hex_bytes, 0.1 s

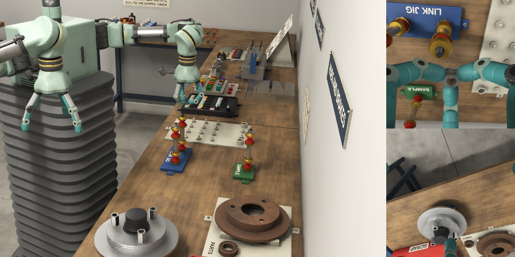R -357 493 1136, 0 100 0, 88 0 47, 142, tips 0 -82 147, 71 41 147, -71 41 147. L -7 583 1536, 1 100 0, -38 0 93, 14, tips 0 16 133, 13 -7 133, -13 -7 133. Base. Camera 776, 1 40 91, 100 -3 0

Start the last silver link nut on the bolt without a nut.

80080080080080080000080080080080080080080080080081E7FF804800800800FFF800800800800800800800800800800800800
